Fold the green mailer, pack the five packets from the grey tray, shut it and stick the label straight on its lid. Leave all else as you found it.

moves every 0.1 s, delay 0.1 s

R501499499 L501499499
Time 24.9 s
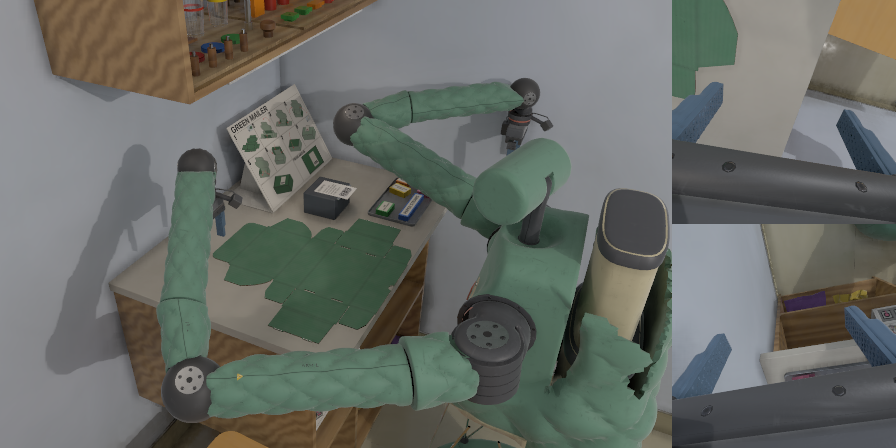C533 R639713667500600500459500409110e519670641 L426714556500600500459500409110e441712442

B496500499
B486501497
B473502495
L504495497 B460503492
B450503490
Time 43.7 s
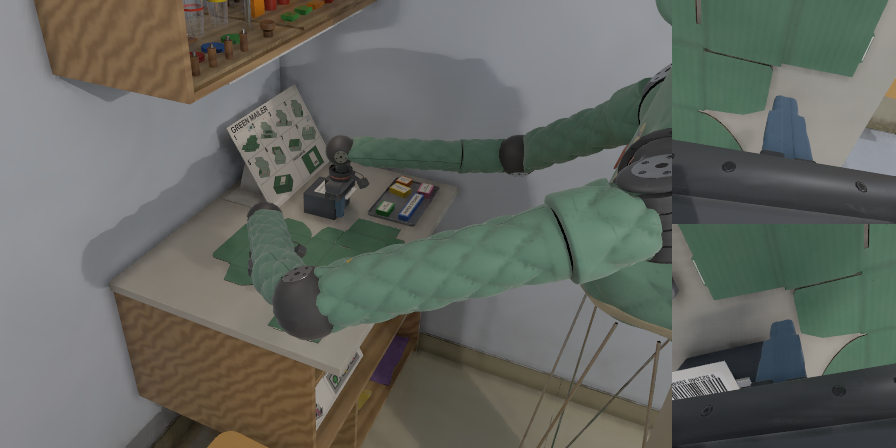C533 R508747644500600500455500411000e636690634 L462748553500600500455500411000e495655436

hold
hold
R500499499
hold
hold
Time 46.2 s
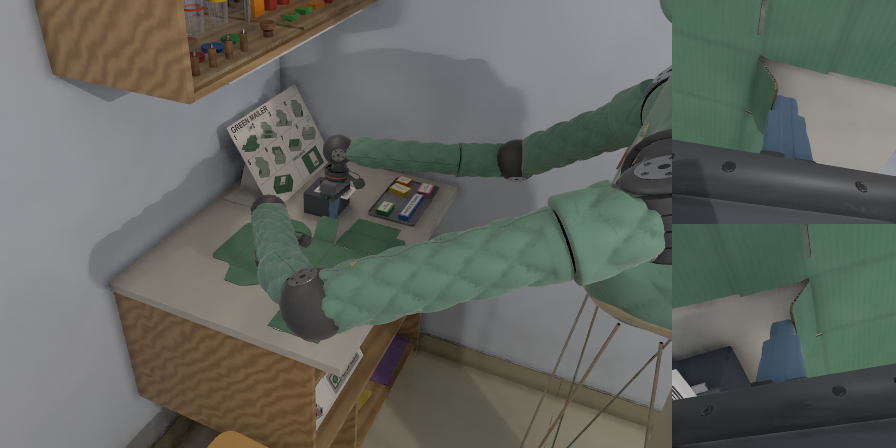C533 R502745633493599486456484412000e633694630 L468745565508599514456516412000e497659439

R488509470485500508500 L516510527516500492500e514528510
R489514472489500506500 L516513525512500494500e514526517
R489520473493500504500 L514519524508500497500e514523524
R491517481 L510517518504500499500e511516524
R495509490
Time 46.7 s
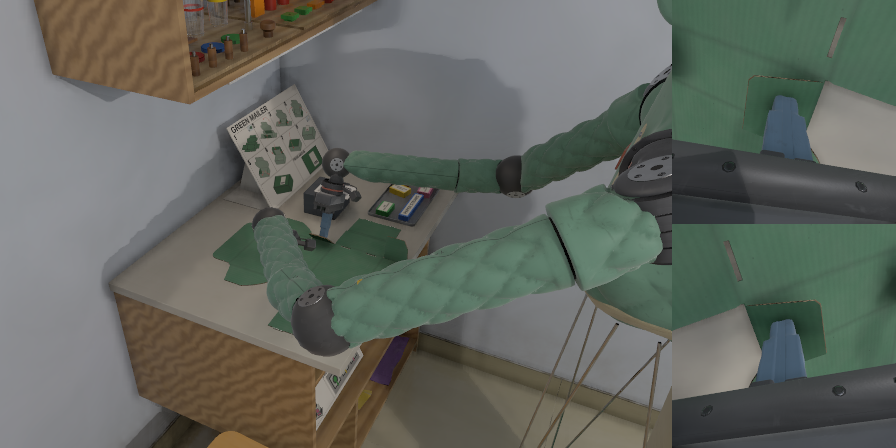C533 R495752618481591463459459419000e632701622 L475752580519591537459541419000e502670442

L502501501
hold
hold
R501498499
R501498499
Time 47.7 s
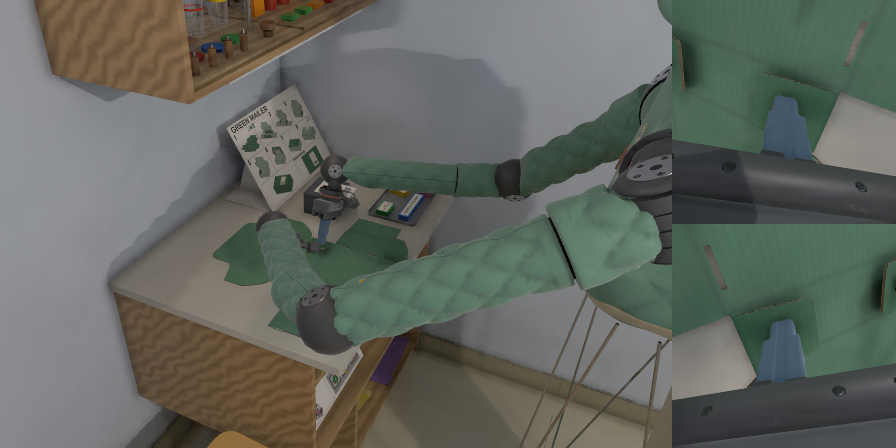C533 R494754616481591463459458419000e631702620 L476754582519591538459542419000e503671444

R518460526518501493500 L489475481490500505540
R526453524527502496500 L484467480485500505540
R533462509532503501540 L484469484482501504540
R540475494528503511540 L483472493478502502500
R545483484523502521540 L481475497475502500500
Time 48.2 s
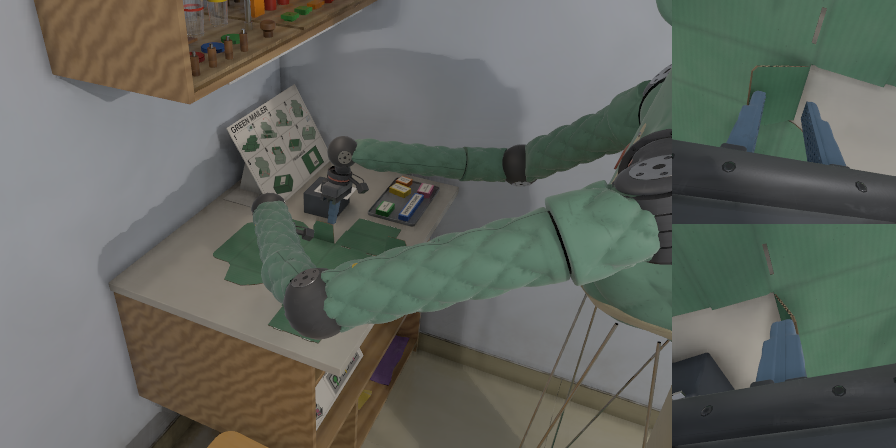C533 R503739624485599496456489411001e639696631 L471744576513597520457524413044e498661445

R546493479517501525521e570513509 L484485504478502493500
R544496476514501526500e569512503 L485494507482501485500
R544498475513500526500e568510500 L491504505487500482500
R543498474513500527500e566507497 L500511501491500485500
R543500472513500527500e565510489 L508520496493501487500
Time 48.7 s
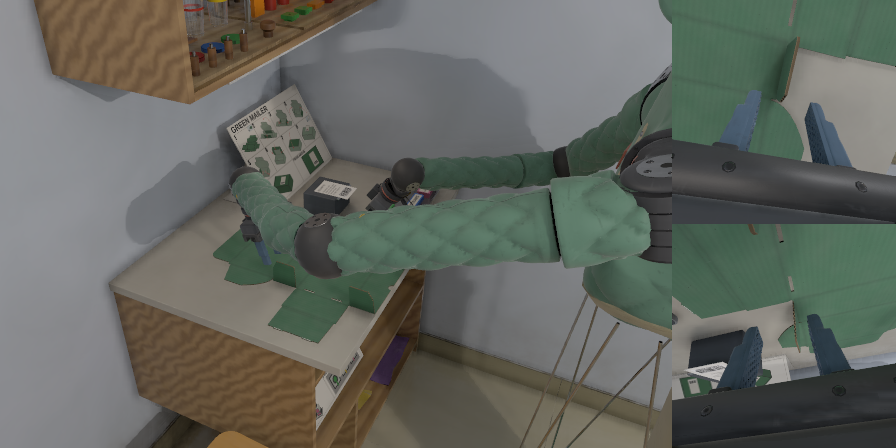C533 R526734614447580527454500411044e675700636 L463739577530594486455501411044e502654474

R540507473512499525500e559515480 L513523494494501488500
R537515476511499522500e553519473 L515523493495500490500
R530523480510500518500e543521469 L510514495
R523523484507500514460 L504503498499500499460
R513516490504500508460 L501499497500500500460
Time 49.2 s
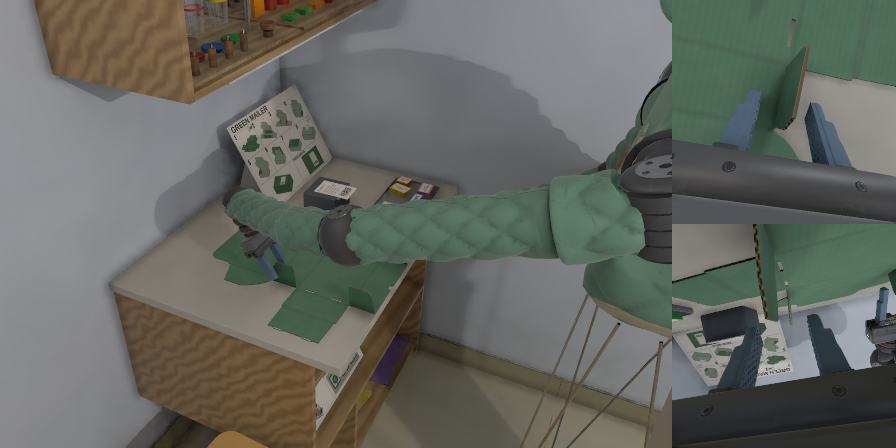C533 R545739602421546540455500411044e706707626 L467749576546586477455500411044e512660489

R505506496502500503460 L502499497500500500460
R500500500501500500479 L501498498500500500471
R500499500500500500500
hold
hold
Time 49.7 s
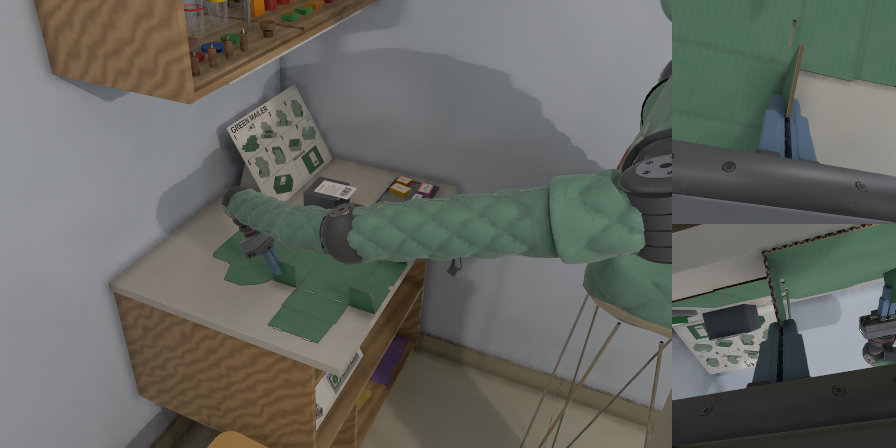C533 R548743599418539541455500411002e711710621 L467749576547585477455500411002e512660491

hold
R497497501498500494504 L501497498502500505504
R494495502495500488500 L502495497505500510500
R490493504492500483500 L503493495507500514500
R489493504490500480500 L505492495508500515500e482494462
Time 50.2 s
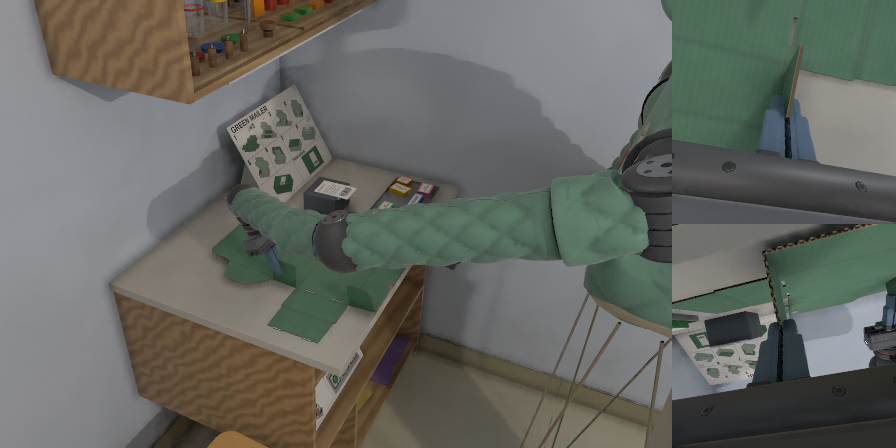C533 R547742600422550539455500411002e708708624 L468748575539590480455500411002e508659483

R487493505489500478500 L507492496509501517500e483492462
R486494506488501477500 L509491495510501518500
R484495507487501476500e447490515 L511492495510501518500
R482496507487500475500 L512492494510501519500
R481499508486500474500 L513493495511501520500
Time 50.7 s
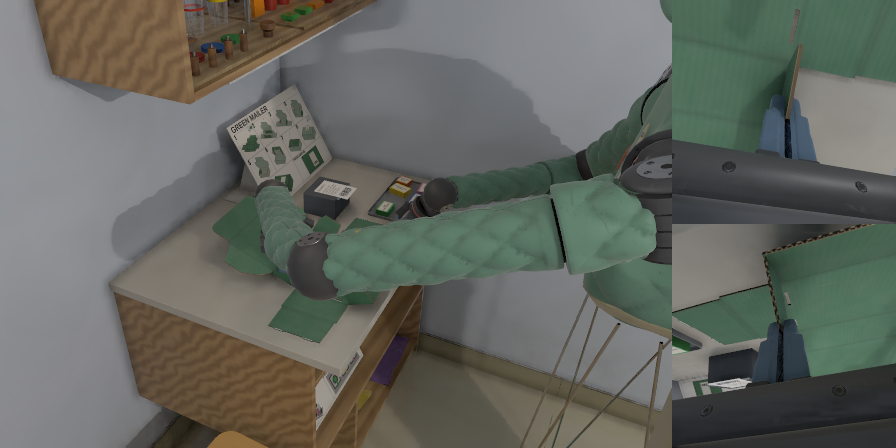C533 R540740604451583525455500411002e688701635 L471745573507600495456499410003e498655459

R482502507486501474500 L513494494511502521500
R482505507486501473500 L514495494512502521500
R482507506487501474500 L515496494512502521500e498501477
R484510505488501476500 L515497494511501521500
R486512504490501479500 L515498494511501522500
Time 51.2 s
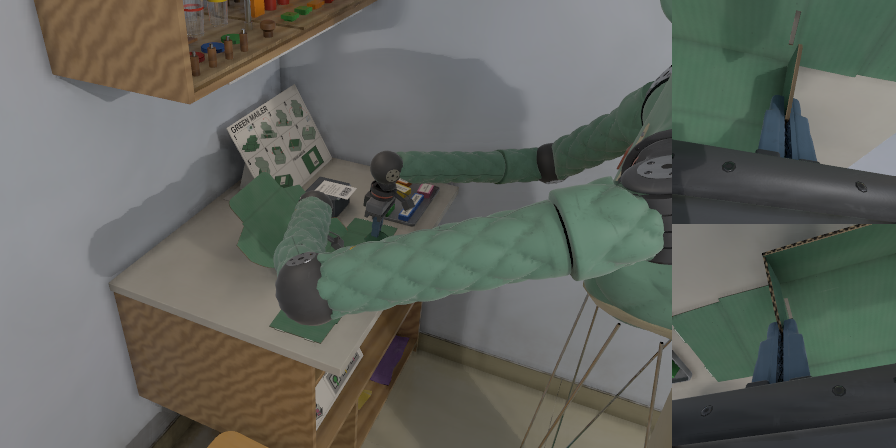C533 R532740608491600504456500410002e660698636 L476743571472595513456500410003e495653442

R488514504494501487500 L515500494511501521500
R490516503 L514501494510502520500
R493516502500501500504 L514502495510502519500e507518493
R495515501 L514503495509501519500e507518496
R497512500 L511504496508501517500
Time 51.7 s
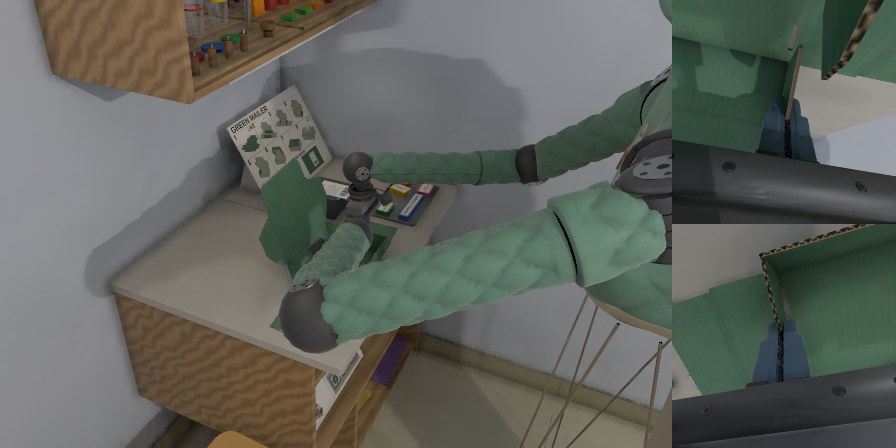C533 R526746611512599494456500410003e645697632 L482743567437571531455500410002e497660434

L509505497508501516500
L508507497507501514500
L507508497506501511500
L505507499503501506500e505509505
hold
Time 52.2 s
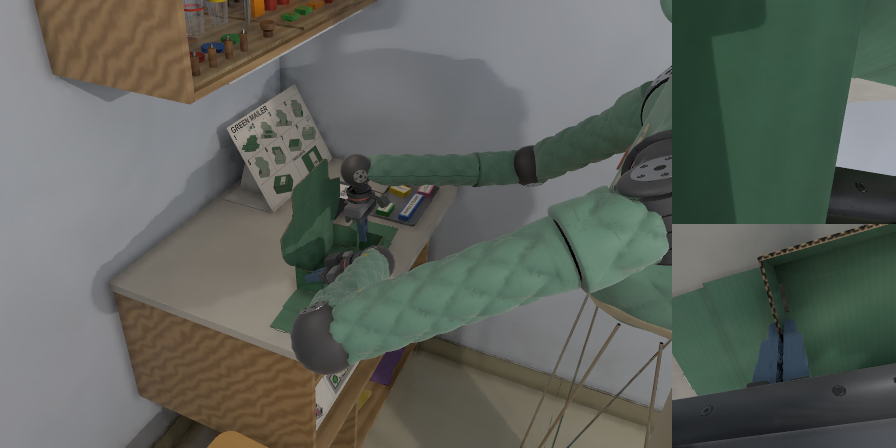C533 R525747611512599494455500411002e644697631 L486745566422549539455500411002e501669431

L502505500
hold
R500499500500500500500
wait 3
R501499499500500500522 L502505500501500501490
hold
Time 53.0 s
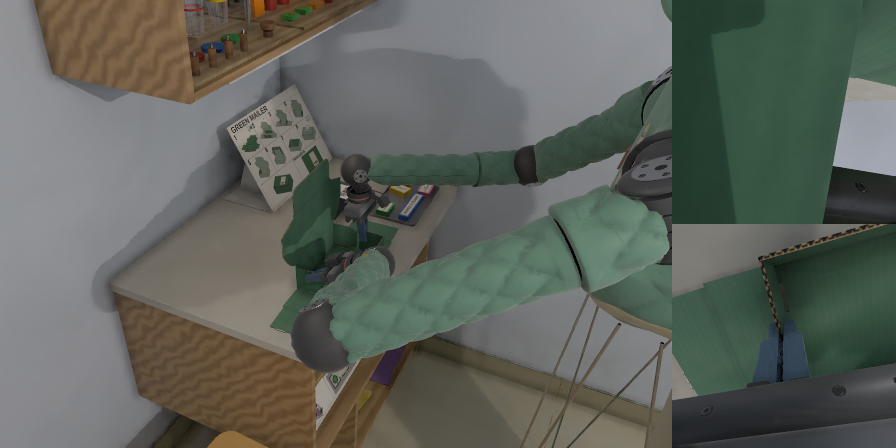C533 R525747612512599494455500411002e644697631 L486745566422549539455500411002e501669432

hold
hold
R500497499501500501500
R499479500503501506500
R498456503505501511500
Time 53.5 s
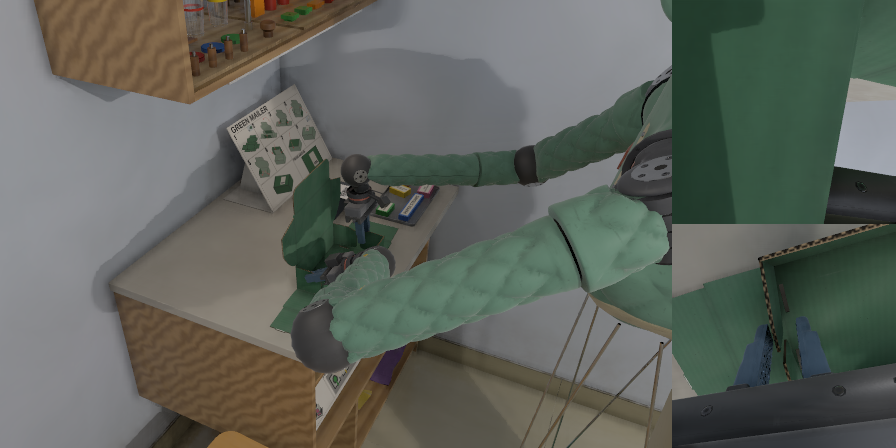C533 R525747612512599494455500411024e644697631 L486745566422549539455500411002e501669432

R507458524505500510500 L502505500
R518479547502500505476
R526499561498500502500
R527507561494500503500
R527511556492500503500 L502505500501501500500
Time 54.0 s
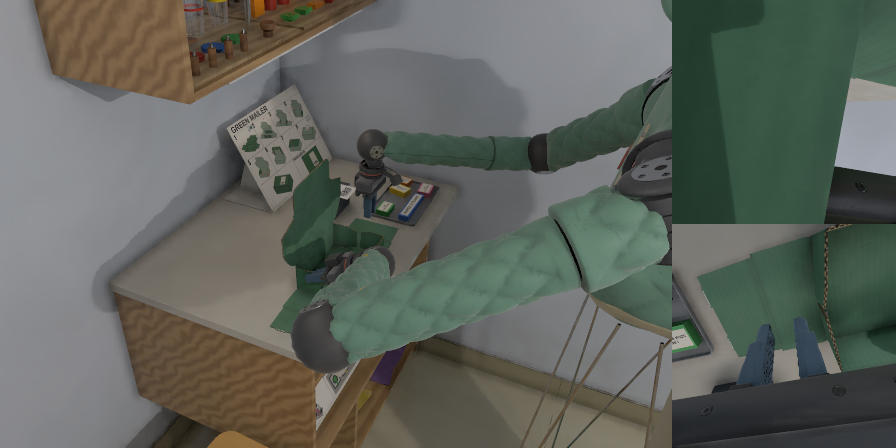C533 R530734627499600499455499411009e656691640 L486745566422549539455500411002e501669432

R525512553492500504500 L502505499503501500500
R520525542490500505500e522498504 L501505498504500499500
R513538526488500506500 L501505497505500499500
R506541509491500505500 L501505497505500499500
R501534499 L501505497505500498500
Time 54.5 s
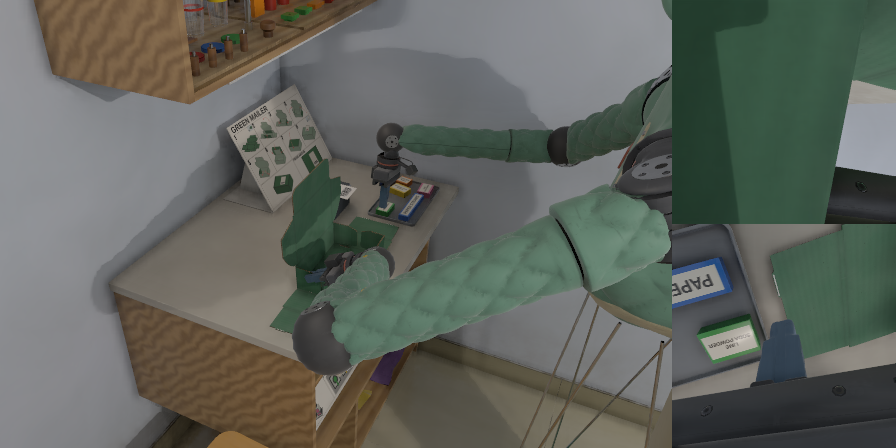C533 R541746651491598481456479413000e672689644 L486745566423549541455504411002e501669430

R498519495
L501505498
hold
hold
hold
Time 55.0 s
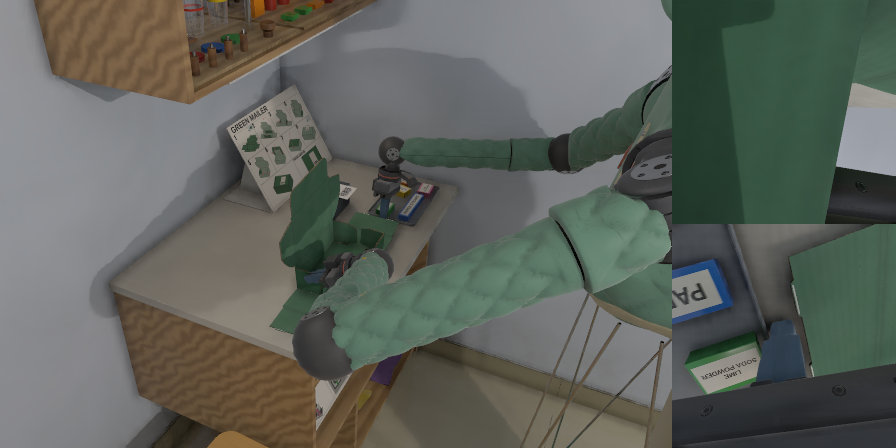C533 R541756651489597478456475413000e672693642 L485745565424549542455507411002e502670428

hold
hold
R498498498
hold
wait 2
R499497495
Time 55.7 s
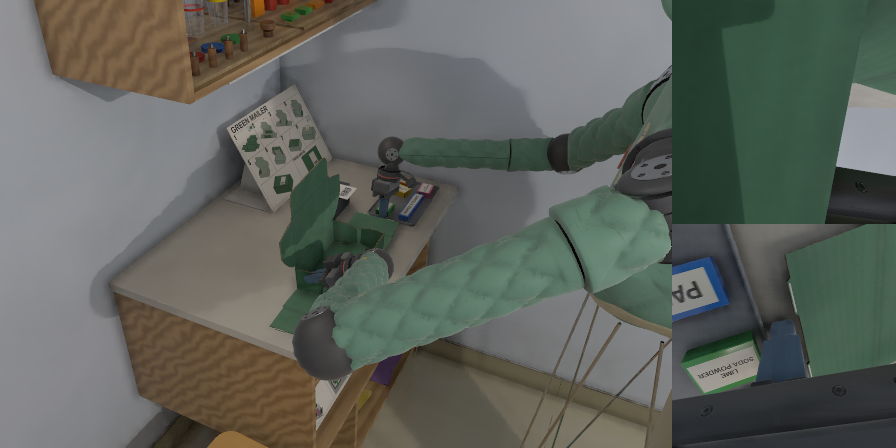C533 R541756651489597478456476413000e672693641 L485745565424549542455507411002e502670428

R497495491
R495490488
R494485488
R491483482 L502505499500500501500
R489484476499500500540 L502505500499501501500
